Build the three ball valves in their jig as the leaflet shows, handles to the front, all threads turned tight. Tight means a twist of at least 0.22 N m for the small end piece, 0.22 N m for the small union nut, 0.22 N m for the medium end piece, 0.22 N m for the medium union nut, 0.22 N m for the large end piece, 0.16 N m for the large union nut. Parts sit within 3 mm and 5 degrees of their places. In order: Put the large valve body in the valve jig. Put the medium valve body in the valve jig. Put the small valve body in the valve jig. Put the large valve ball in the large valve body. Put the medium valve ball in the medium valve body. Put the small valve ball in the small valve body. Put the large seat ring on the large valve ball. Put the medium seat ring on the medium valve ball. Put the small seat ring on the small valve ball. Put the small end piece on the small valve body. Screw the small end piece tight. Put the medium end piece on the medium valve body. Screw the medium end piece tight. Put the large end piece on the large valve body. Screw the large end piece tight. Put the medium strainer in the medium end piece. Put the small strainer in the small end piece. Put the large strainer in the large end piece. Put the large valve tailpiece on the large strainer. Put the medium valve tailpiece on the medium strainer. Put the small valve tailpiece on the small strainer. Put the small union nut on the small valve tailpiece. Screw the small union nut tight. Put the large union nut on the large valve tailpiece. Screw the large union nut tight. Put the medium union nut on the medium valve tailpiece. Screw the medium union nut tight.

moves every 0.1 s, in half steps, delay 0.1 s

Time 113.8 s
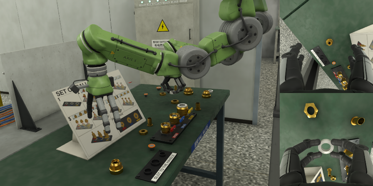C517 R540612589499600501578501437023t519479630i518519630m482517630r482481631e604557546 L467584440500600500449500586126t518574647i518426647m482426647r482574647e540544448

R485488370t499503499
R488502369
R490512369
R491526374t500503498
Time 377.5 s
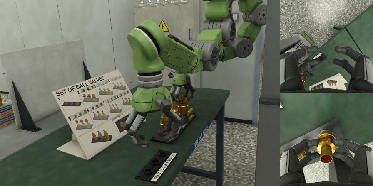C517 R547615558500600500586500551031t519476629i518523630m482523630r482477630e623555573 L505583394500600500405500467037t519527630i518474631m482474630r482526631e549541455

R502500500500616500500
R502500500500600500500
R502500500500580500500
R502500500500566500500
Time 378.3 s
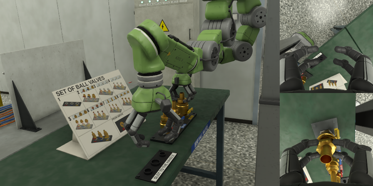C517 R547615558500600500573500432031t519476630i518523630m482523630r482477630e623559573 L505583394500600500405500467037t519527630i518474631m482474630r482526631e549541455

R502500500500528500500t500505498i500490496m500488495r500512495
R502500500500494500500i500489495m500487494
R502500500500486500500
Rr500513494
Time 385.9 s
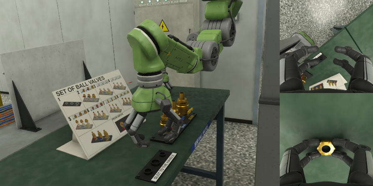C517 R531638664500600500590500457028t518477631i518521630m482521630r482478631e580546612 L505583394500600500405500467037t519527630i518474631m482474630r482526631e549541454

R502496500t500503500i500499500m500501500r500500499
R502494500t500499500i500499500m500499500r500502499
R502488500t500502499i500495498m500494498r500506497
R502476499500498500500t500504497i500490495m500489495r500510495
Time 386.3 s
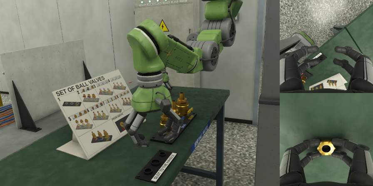C517 R531637664500600500590500457026t518478631i518520631m482521631r482479631e580546612 L505583395500600500405500467037t519527630i518474631m482474630r482526631e549541454

R502452490500486500500t500504498i500492496m500492496r500509496
R501426478500472500500m500492496
R503406453500454500500t500505498i500491496m500491496r500511496
R505398429498440500500i500490495m500490495r500512494
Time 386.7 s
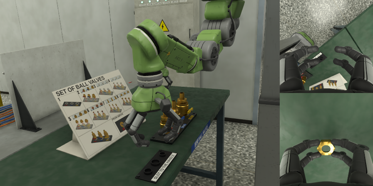C517 R530625661500600501595500470025t518478630i518519631m482520631r482479631e583547608 L505583395500600500405500467037t519527630i518474631m482474630r482526631e549541454

R505404404498428500500t500506497m500489495
R505416390498420500500e535486435
R506432378499414498500
R506444371499410498500
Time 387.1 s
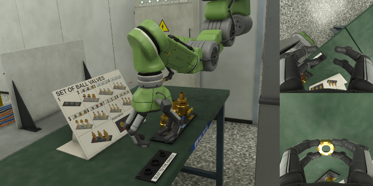C517 R531606640499600501597501523025t518478630i518519631m482520631r482479631e591547594 L505583394500600500405500467037t519527630i518474631m482474630r482526631e549541454

R507456368499406498500
R507466366497404497500
R507474364497402497500
R506480361496400499500
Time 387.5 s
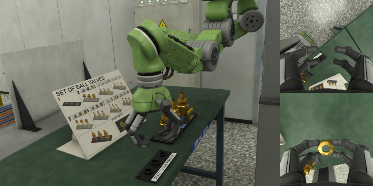C517 R532597612500600501561499579025t518478630i518519631m482520631r482479631e600544581 L505583394500600500405500467037t519527630i518474631m482474630r482526631e549541454

R508486360498402500500
R508490360498404500500
R508496360496406499500
R507504359496408499500
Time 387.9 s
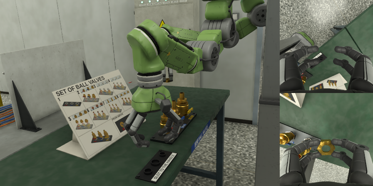C517 R533594583500600501496499600025t518478630i518519631m482520631r482479631e608541574 L505583394500600500405500467037t519527630i518474631m482474630r482526631e549541455

R507510359498412500500
R506514361498418500500
R507522364496426499500
R507528372496436499500
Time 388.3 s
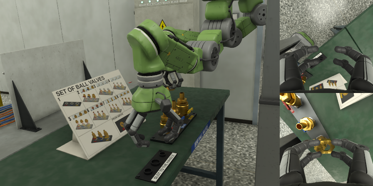C517 R533597554500600501439499579025t518478631i518520631m482520631r482479631e609541570 L505583394500600500405500467037t519527630i518474631m482474630r482526631e549541455

R507530399498450500500
R506526427498466501500
R503516462498484501500
hold
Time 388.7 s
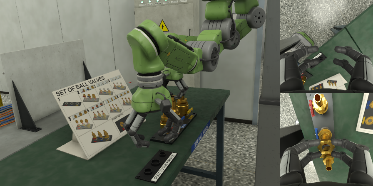C517 R534602534500600501417500556025t518478631i518520631m482520631r482479631e605542566 L505583394500600500405500467037t519527630i518474631m482474630r482526631e549541455

Rt500505497i500491496m500491496r500511495
Rt500504498i500493497m500493497r500509496
R502500500498500500500t500505497i500491496m500491496r500511495
R502500500t500506497i500490495m500490495r500512494
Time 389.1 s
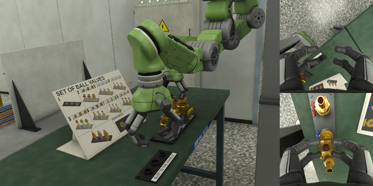C517 R534603534500600500417500555025t518478631i518520631m482520631r482479631e604543566 L505583394500600500405500467037t519527630i518474631m482474630r482526631e549541455

R501500502m500489495
R503504503
R503508503
R503510503
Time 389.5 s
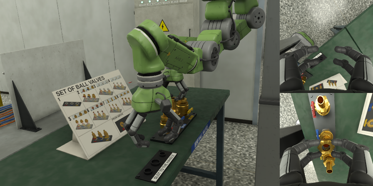C517 R534604534500600500417500555025t518478631i518520631m482520631r482479631e604543566 L505583394500600500405500467037t519527630i518474631m482474630r482526631e549541455

R502508500
R502508500
R502510500
R502510500
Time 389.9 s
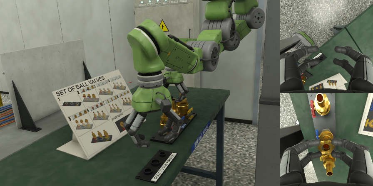C517 R534606534500600500417500555025t518478631i518520631m482520631r482479631e604544566 L505583394500600500405500467037t519527630i518474631m482474630r482526631e549541455

R502510500
R501508502
R501510502
R502510500
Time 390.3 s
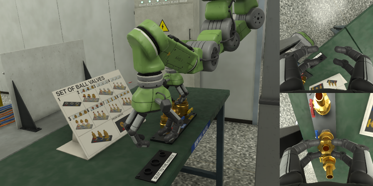C517 R534608534500600500417500555025t518478631i518520631m482520631r482479631e604545566 L505583394500600500405500467037t519527630i518474631m482474630r482526631e549541455

R504510501
R502508500
R502508500
R502510500
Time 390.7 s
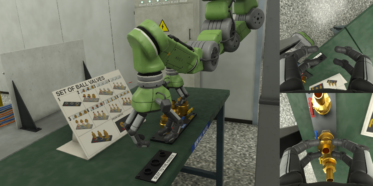C517 R534610534500600500417500555025t518478631i518520631m482520631r482479631e604545566 L505583394500600500405500467037t519527630i518474631m482474630r482526631e549541455

R503510503
R501510502
R502508500
R502510500
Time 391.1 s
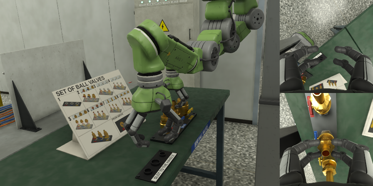C517 R534613534500600500417500555025t518478631i518520631m482520631r482479631e604546566 L505583394500600500405500467037t519527630i518474631m482474630r482526631e549541455

R502508500
R504506501
hold
hold
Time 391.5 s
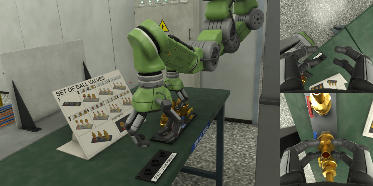C517 R534613534500600500417500555025t518478631i518520631m482520630r482479631e604547566 L506583394500600500405500467037t519527630i518474631m482474630r482526631e549541455

R503506503498532500500t500508496i500488494m500488494r500514493
R503506503500568500500t500509495i500486493m500486493r500516492
R504506501500596500500
R504506501500612500500
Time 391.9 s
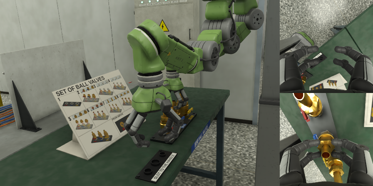C517 R534614534500600500438500578025t518478630i518520630m482520630r482479630e604547566 L506583394500600500405500467037t519527630i518474631m482474630r482526631e549541455

R504506501500622500500m500485493
R504506501500622500500
R504506501500622500500
R504506501500622500500
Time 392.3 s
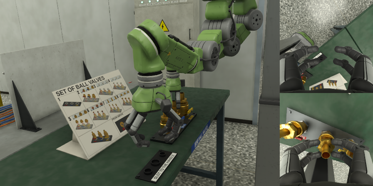C517 R534614534499600500519500598025t518478630i518520630m482520630r482479630e605550566 L506583394500600500405500467037t519527630i518474631m482474630r482526631e549541455

R504506501500622500500e500508500
R502506500500622500500
R502504500500622500500
R502504500500622500500
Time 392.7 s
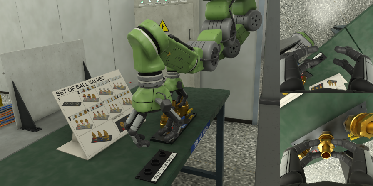C517 R534614534499600500588501547025t518478630i518520630m482520630r482479630e605552566 L506583394500600500405500467037t519527630i518474631m482474630r482526631e549541455

R502504500500622500500
R502504500500622500500
R502504500500620500500
R502504500500622500500
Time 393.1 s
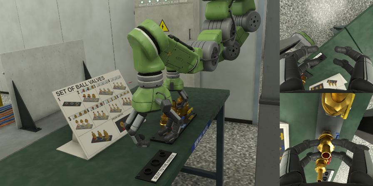C517 R534614533499600500593501462025t518478630i518520630m482520630r482479630e605555566 L506583394500600500405500467037t519527630i518474631m482474630r482526631e549541455

R501502502500622498500
R501502502500622498500
R501502502502622500500
R501502502502622500500
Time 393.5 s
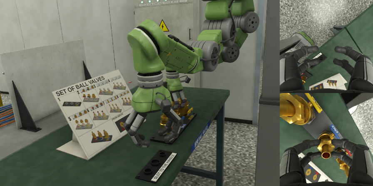C517 R534614533500600500530500405025t518478630i518520631m482520630r482479630e604558565 L505583394500600500405500467037t519527630i518474631m482474630r482526631e549541455

R501502502500620500500
R501500502500620500500
R501500502500620500500
R501500502500620500500
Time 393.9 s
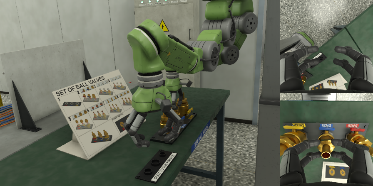C517 R534614533500600500445500416025t518478631i518520630m482520630r482479631e603560565 L505583394500600500405500467037t519527630i518474631m482474630r482526631e549541455

R501500502500620500500
R501500502500616500500
R503500503500586500500
R503500503500550500500
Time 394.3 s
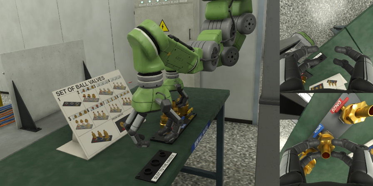C517 R534614534500600500401500485025t518478631i518520631m482520630r482479631e603562565 L505583394500600500405500467037t519527630i518474631m482474630r482526631e549541455

R501500502500522500500
hold
hold
R502500500500498500500t500507496i500489495m500489495r500513494
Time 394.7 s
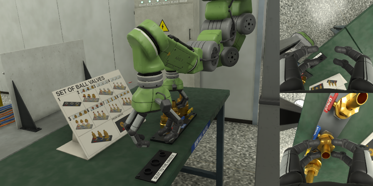C517 R534614534500600500400500500025t518478631i518520631m482520630r482479631e603563565 L505583394500600500405500467037t519527630i518474631m482474630r482526631e549541455

R502500500500496500500t500502499i500496499m500496499r500505499
Rt500499500i500501500m500501500r500499500
R503500503498492500500t500498500
R504502501498472500500t500497500i500503500m500503500r500498500
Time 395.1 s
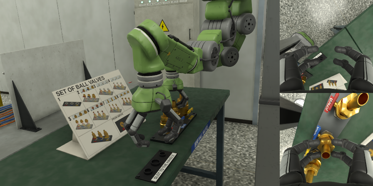C517 R534614534500600500400500498026t518478631i518520631m482520630r482479631e603563565 L505583394500600500405500467037t519527630i518474631m482474630r482526631e549541455

R504502501500448500500t500497500i500503500m500503500r500497500
R502502500500420500500t500495500i500507500m500507500r500494500e498486500
R502502500500398500500i500508500r500494500
R504504501500390500500m500505500r500495500
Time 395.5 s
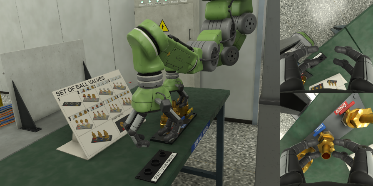C517 R534614534501600500411501454036t518474631i518525631m482524631r482475631e604562565 L505583394500600500405500467037t519527630i518474631m482474630r482526631e549541455

R504504501500388500500i500503500r500498500
R502504500500386500500i500499500
R500502500500386500500
R502502500500386500500
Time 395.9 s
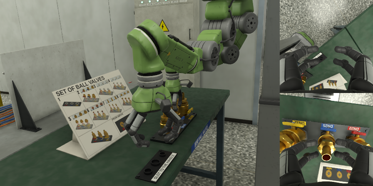C517 R534615534501600501474501403042t518472631i518529631m482528631r482472631e604560565 L505583394500600500405500467037t519527630i518474631m482474630r482526631e549541455

R502500500498386500500
R502500500498386500500
R503500503500386500500
R504500501500388500500
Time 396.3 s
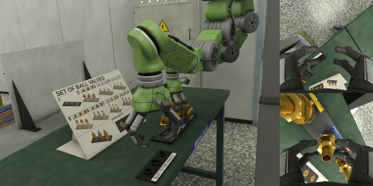C517 R534616534501600500554500416040t518472631i518528631m482528631r482472631e604558565 L505583394500600500405500467037t519527630i518474631m482474630r482526631e549541455

R502498500500388500500
R502498500500386502500
R502500500500386502500
R502498500500386500500
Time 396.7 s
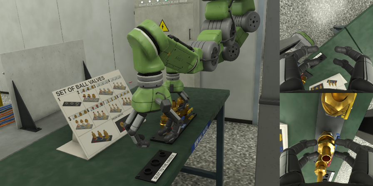C517 R534616534500600501599501483040t518472631i518528631m482528631r482472631e604556566 L505583394500600500405500467037t519527630i518474631m482474630r482526631e549541455

R501498502500388500500
R501498502500388500500
R504500501500386500500
R502500500498386500500e500482500
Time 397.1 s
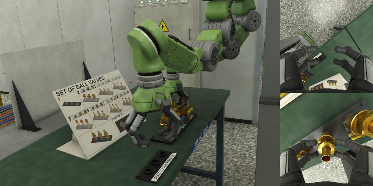C517 R534616534499600501579500561040t518472631i518528631m482528631r482472631e605554566 L505583394500600500405500467037t519527630i518474631m482474630r482526631e549541455

R502500500498386500500
R501498502500386500500
R502498500500386500500
R502500500500388500500
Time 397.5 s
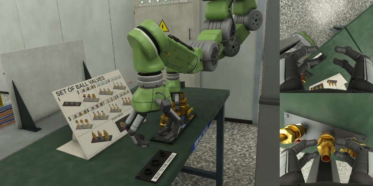C517 R534615534500600500508500600040t518472631i518528631m482528631r482472631e605551566 L505583394500600500405500467037t519527630i518474631m482474630r482526631e549541455

R501500502500394500500
R501498502500432502500
hold
R504500501498496500500
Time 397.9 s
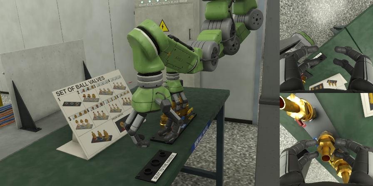C517 R534616534499600500450500586040t518472631i518528631m482528631r482472631e605549566 L505583394500600500405500467037t519527630i518474631m482474630r482526631e549541455

hold
hold
R502500500502502500500t500503500i500497500m500497500r500503500
Rt500509500i500495500m500492500r500509500
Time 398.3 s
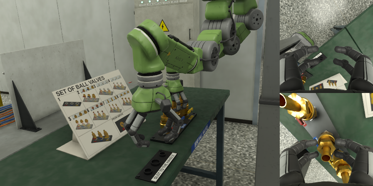C517 R534616534500600499449501586040t518472631i518528631m482528631r482472631e605549566 L505583394500600500405500467037t519527630i518474631m482474630r482526631e549541455

R502498500500502500500t500510500i500495500m500495500r500507500
R502498500500502500500t500503500i500495500m500495500r500505500
R501498502500502500500t500495500i500495500m500495500r500505500
R501500502500508500500i500495500
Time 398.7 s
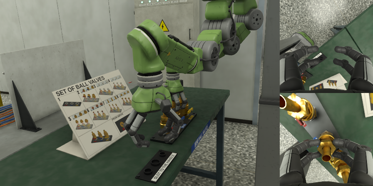C517 R534616533500600500450500587028t518479631i518522631m482522631r482479631e604549566 L505583394500600500405500467037t519527630i518474631m482474630r482526631e549541455

R502500500500532500500t500500499i500496498m500496498r500505498
R502500500500562500500t500507497i500492495m500491495r500510495
R502500500500592500500t500511495i500487492m500486492r500515491
R502498500500610500500i500487493r500514492
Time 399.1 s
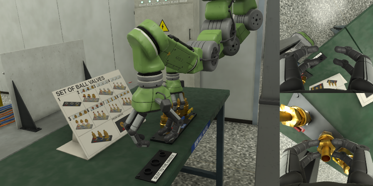C517 R534616534500600500480500598026t518478630i518520630m482520630r482480631e604550566 L505583394500600500405500467037t519527630i518474631m482474630r482526631e549541455

R502498500502618500500t500507497
R502498500502620500500
R502498500500620502500
R502498500500622502500
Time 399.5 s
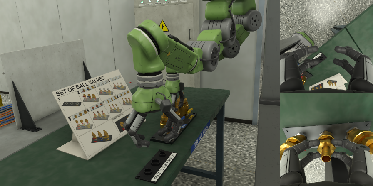C517 R534616534500600500561500579026t518478630i518520630m482520630r482480631e604552566 L505583394500600500405500467037t519527630i518474631m482474630r482526631e549541455

R502498500500622500500
R500498502500620498500
R501498502500620500500
R501498502502620500500
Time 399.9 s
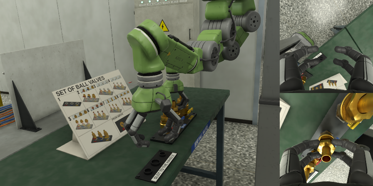C517 R534616534500600500600500503026t518478630i518520630m482520630r482480631e604555566 L505583394500600500405500467037t519527630i518474631m482474630r482526631e549541455

R501498502500620500500
R501498502500620500500
R501498502500620500500
R502498500500620500500
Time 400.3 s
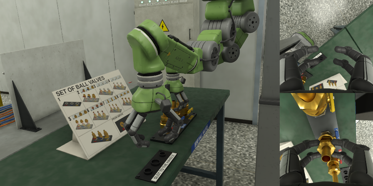C517 R534616534500600500566500425026t518478630i518520630m482520630r482480631e604558566 L505583394500600500405500467037t519527630i518474631m482474630r482526631e549541455

R502498500500622500500
R501498502500620500500e496502499
R501498502500620500500
R504498501500620500500
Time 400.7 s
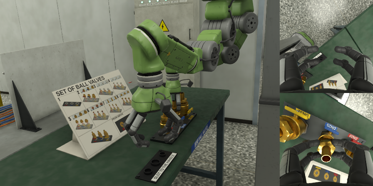C517 R534616534500600500484500401026t518478630i518520630m482520630r482480631e604560565 L505583394500600500405500467037t519527630i518474631m482474630r482526631e549541455

R504498501500622500500
R502498500500620500500
R502498500500620500500
R504498501500614500500
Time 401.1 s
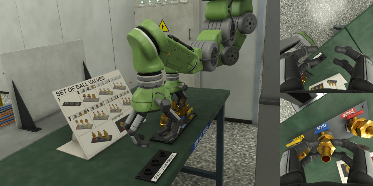C517 R534616534500600500414501449026t518478630i518520630m482520630r482480631e604561565 L505583394500600500405500467037t519527630i518474631m482474630r482526631e549541455

R504498501500584502500
R502498500500548502500
R502498500500520500500
R502498500500506500500
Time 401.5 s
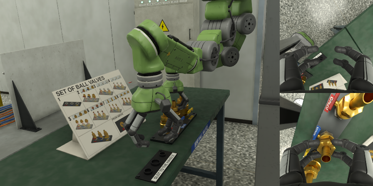C517 R534616534500600500400500500026t518478630i518520630m482520630r482480631e604563566 L505583394500600500405500467037t519527630i518474631m482474630r482526631e549541455

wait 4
R502496500
R504496499
hold
hold
R502496500500498500500t500505498i500490495m500490495r500511495
